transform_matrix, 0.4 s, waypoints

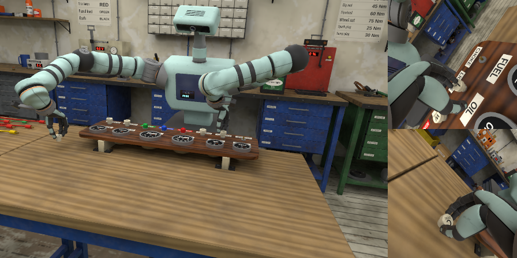R 504 -439 50, 0 0 -100, -100 9 0, 19, tips 13 24 104, 20 56 105, 6 55 105. L 358 149 101, 0 0 -100, 97 -25 0, 36, tips 13 -15 104, 20 -63 105, 5 -63 105. Base. Camera 1295 215 390, -94 -17 -30, -20 98 6
right matrix: -0.086 -0.996 0.001 0.504 -0.996 0.086 0.000 -0.439 0.000 -0.001 -1.000 0.050; gripper: 0.019; thumb: 0.013 0.024 0.104; index: 0.020 0.056 0.105; middle: 0.006 0.055 0.105
left matrix: 0.247 0.969 0.000 0.358 0.969 -0.247 0.001 0.149 0.001 0.000 -1.000 0.101; gripper: 0.036; thumb: 0.013 -0.015 0.104; index: 0.020 -0.063 0.105; middle: 0.005 -0.063 0.105
base: 0.000 0.000 0.000

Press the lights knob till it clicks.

right matrix: -0.092 -0.996 -0.006 0.504 -0.996 0.092 0.000 -0.439 0.000 0.006 -1.000 0.050; gripper: 0.005; thumb: 0.015 0.038 0.099; index: 0.019 0.047 0.103; middle: 0.005 0.048 0.103
left matrix: 0.247 0.969 0.001 0.358 0.969 -0.247 0.001 0.151 0.001 0.001 -1.000 0.081
base: 0.000 0.000 -0.001
